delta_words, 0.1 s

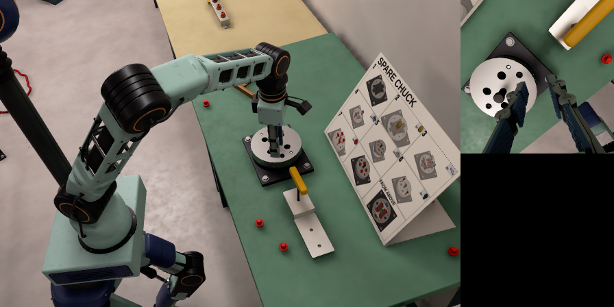R 20 869 787, 1 100 1, -25 1 -97, 33. Base. Camera 1015, -9 75 66, 99 12 0

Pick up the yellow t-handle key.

R left 5 up 8 near 16 cw 8 open 4 B500500500
